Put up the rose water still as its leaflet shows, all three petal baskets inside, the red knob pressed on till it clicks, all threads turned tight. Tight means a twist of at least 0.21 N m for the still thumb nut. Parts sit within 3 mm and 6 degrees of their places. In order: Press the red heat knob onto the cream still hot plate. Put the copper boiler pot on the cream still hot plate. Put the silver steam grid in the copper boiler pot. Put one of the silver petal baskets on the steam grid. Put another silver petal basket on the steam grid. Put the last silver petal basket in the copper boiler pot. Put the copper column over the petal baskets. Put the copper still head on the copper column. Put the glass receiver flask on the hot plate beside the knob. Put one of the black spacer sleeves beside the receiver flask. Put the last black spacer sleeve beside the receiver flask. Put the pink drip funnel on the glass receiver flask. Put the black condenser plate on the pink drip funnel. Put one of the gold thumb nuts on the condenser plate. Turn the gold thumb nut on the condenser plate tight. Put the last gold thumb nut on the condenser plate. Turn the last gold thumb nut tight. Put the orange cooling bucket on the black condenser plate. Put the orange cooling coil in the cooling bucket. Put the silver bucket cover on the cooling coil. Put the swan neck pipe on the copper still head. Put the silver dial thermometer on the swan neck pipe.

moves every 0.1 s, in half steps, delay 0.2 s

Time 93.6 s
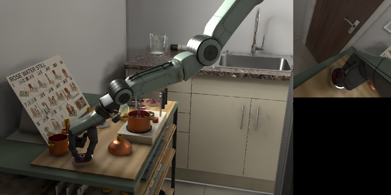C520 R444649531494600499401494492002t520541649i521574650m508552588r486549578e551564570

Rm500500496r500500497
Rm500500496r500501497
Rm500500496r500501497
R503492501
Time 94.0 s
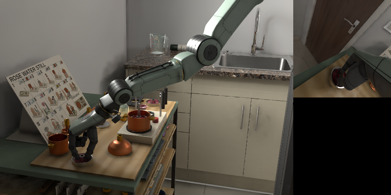C520 R444649531494600499401494492002t519542648i521573650m508552583r486549574e551564570

R503480503m500500496r500501497
R511470511
R520462524
R531458533m500502499r500501498
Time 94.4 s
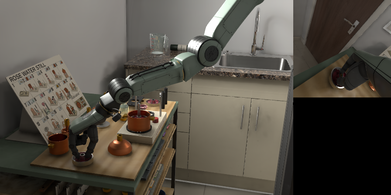C520 R444648531495600500401495491002t519542648i521573650m509552579r486550571e553565571

R537454539
R541454544
R544452551
R550448555
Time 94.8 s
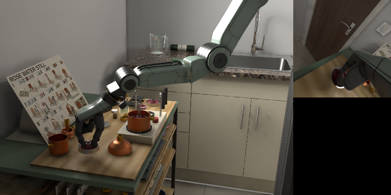C520 R451638537494600499401494492002t519542648i521573650m509554576r486551568e563573577

R555446562
R558444565
R562446568
R562448568
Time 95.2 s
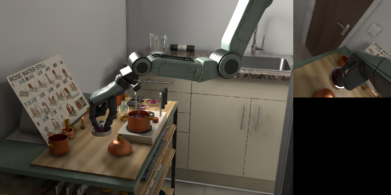C520 R462627549494600499401494492003t519542648i521573650m509554576r486551567e576580584

R563450570
R563452570
R562456568
R558466565
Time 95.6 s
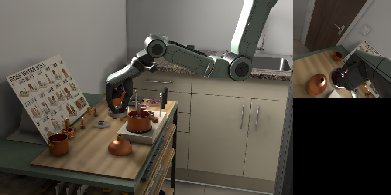C520 R476615564494600499401493491003t519542648i521573650m509554576r486551567e589584591

R551478557
R540492546
R529504534
R516514519
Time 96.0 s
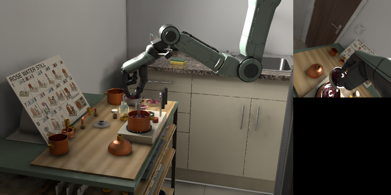C520 R489607578494600499401494491003t519542648i521573650m509554576r486551567e600586594

R506518509
R501516504
R500510500
R500506500
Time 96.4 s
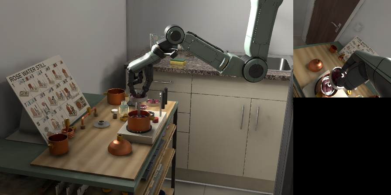C520 R493609583494600499401494492003t519542648i521573650m509554576r486551567e605587595

Rt503518494
hold
hold
R500502500
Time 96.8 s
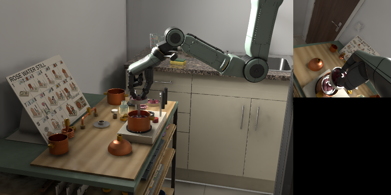C520 R493611583495600499401494492003t519542648i521573650m509554576r486551567e606587595

R502504499499500503500
R503506501
R503508501
R502508499498500501500
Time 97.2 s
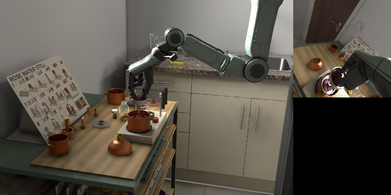C520 R493611583494600499401494492003t520542649i521573650m509554576r486551567e606587595

R502506499
R500506500
R500506500
R502506499
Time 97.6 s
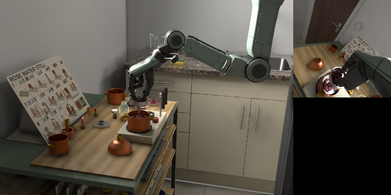C520 R493613583493600498401493492003t520542649i521573650m509554576r486551567e608587596

R502508499
R500506500
hold
hold
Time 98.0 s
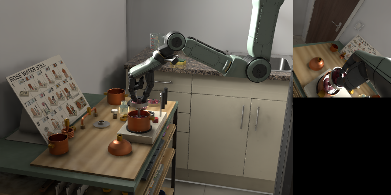C520 R493615583493600498401493492003t520542649i521573650m509554576r486551567e608587596

R500508500
R500520500
R500532500
R500538500
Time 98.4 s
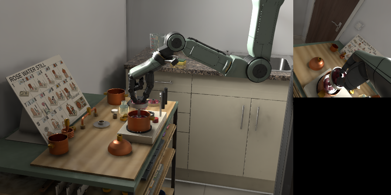C520 R493616583493600498401493492003t520542649i521573650m509554576r486551567e609587596

R500536500
R500532500
R502524499
R503516501
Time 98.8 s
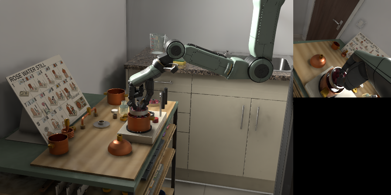C520 R493622583493600498401493492003t520542649i521573650m509554576r486551567e611587596

R501508502
R500502500
hold
hold
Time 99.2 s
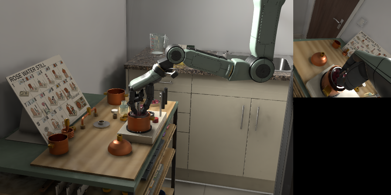C520 R493627583493600498401493492003t520542649i521573650m509554576r486551567e612587596

Rt502513496i502486496
Rt501505499i501495499
Rt500499500i500501500
hold
Rt500499500
Ri500501500
Rt500497500i499503500
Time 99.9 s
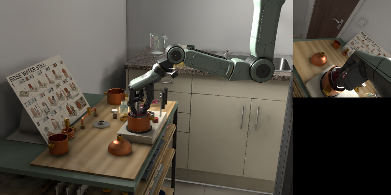C520 R493627583493600498401493492006t519539649i521575650m509554576r486551567e612587596

Rt500493500i499506500m500499503r500499503
Rm500498505r500498507
Rt500496500i500502500m499499509r500498509
Ri500499500r500498508
Rr500499505
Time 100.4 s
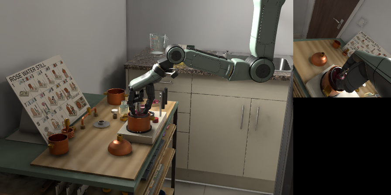C520 R493627583493600498401493492013t519534649i520580650m509553579r486550570e612587596

Rm500500503r500500503
Rm500500503
Rr500500501
Rm500500503
hold
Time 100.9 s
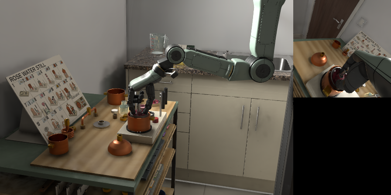C520 R493627583493600498401493492013t519533649i520580650m508552587r486549579e612587596

R500498500
R500486500
R500470500
R500454500
R500444504500502500500t500499500i500501500
R504446526500506500500t500498500i500502500
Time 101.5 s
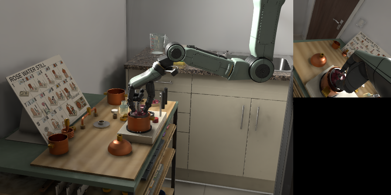C520 R493624583493600498401493492013t519533649i520579650m508552589r486548579e611587596

R509456555500510500500
R513470581501514497500
R518482598501518497500
R519490607502520499500
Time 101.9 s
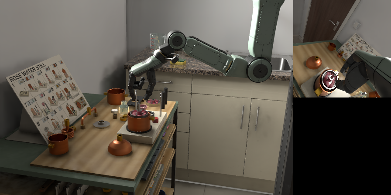C520 R494613589492600498400492496015t519532649i520581650m508552590r486548579e610587596

R517494607502522499500
R517498607502522499500
R517502607502520499500
R519508607502520499500
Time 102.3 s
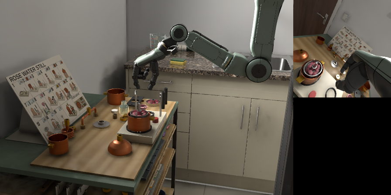C520 R498610611493600499401493511016t519531649i520581650m508552590r486548579e611587596

R519512607501522497500
R517518607501522497500
R517522607504520499500
R518530603504520499500
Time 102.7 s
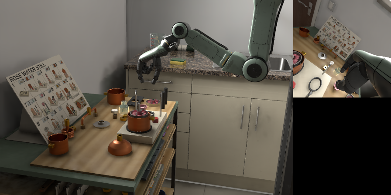C520 R503611635494600500404494526016t519531649i520581650m508552590r486548579e609587597

R517538601502520499500
R515550595502518499500
R515560587502516499500
R511568571502514499500
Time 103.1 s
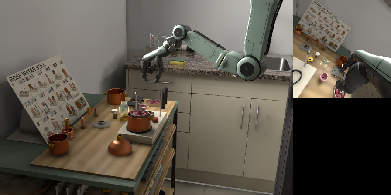C520 R507617658494600501408494540016t519531649i520581650m508552590r486548579e605587600

R508570551502512499500
R506564530
R502556516504504500500
R500540506
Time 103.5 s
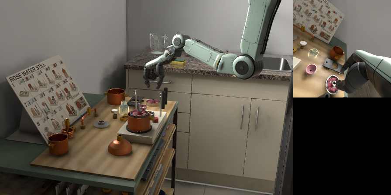C520 R510631673495600501413495549016t519531649i520581650m508552590r486548579e603586603

R500526500
R500518500500500500500
R500512500
R500506500
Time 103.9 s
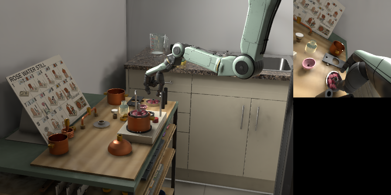C520 R510640676495600503414494551016t519531649i520581650m508552590r486548579e603586603

R500504500
hold
hold
hold
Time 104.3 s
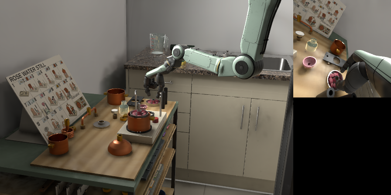C520 R510642676495600503414495551016t519531649i520581650m508552590r486548579e603586603

R500510500
R499520498
R499524498
R500524500
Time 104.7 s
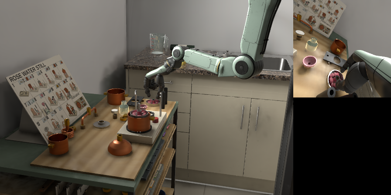C520 R510644676495600503414495551016t519531649i520581650m508552590r486548579e603586603

R500520500
R500514500
R500506500
hold
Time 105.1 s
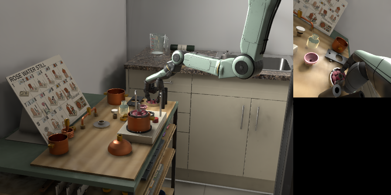C520 R510648676495600503414495551016t519531649i520581650m508552590r486548579e603586603

hold
Rt500504500i500495500
Rt500506500i500494500
Ri500494500
Rt500505500i501493500
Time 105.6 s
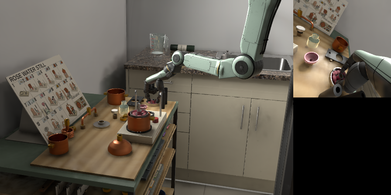C520 R510649676495600503414495551013t519533649i520579651m508552590r486548579e603586603

Rt500504500i501494500
Rt500505500i501493500
Rt501504499i501495498
Rt501511497i502488496m500500497r500500498
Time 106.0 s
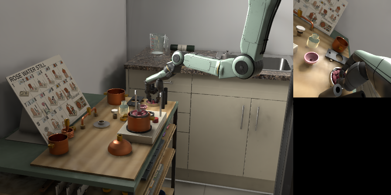C520 R510649676495600503414495551005t519538649i521573651m508552590r486548579e603586603

Rt502518494i503482493m500499496r500500496
Rt502519493i503481493
Rt502520494i503480493m500500496r500500496
Rm500500496r500500497
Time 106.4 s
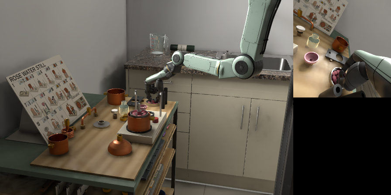C520 R510649676495600503414495551003t519539649i522571650m508552587r486548577e603586603

R500500500t503519494m500500496r500500497
Rm500500496r500501497
hold
R500492500m500500496r500501497
